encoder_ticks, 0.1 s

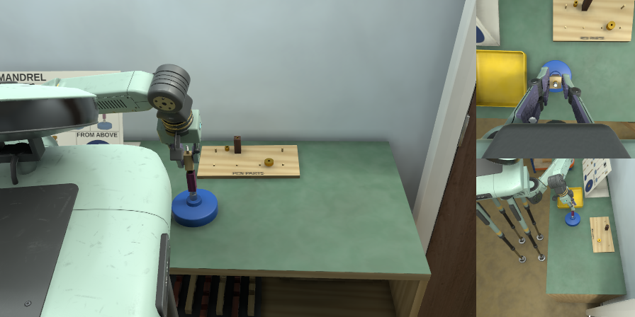R joints -32 116 48 128 66 107 81, 495 -196 176, 38 -4 -93, -11 -99 0, 22. Torso joints 609. Base. Camera -387 -277 830, 80 -3 -61, -7 -100 -4
1679,3363,2591,3509,2793,3262,2967,22,609,0,0,2048

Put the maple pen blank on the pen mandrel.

1679,3363,2591,3508,2792,3262,2967,32,609,0,0,2048
